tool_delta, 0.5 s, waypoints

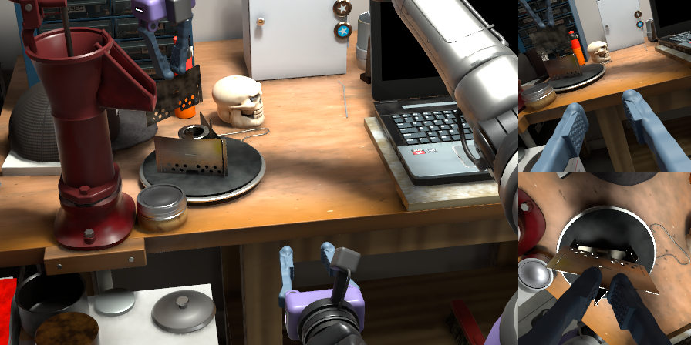R -149 518 1198, 2 100 2, 71 -3 70, 8. L 43 637 863, -13 0 99, 99 0 13, 35. Camera 701, -1 51 86, 100 3 0

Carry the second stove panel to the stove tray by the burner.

R499499528500500500492 L500500500
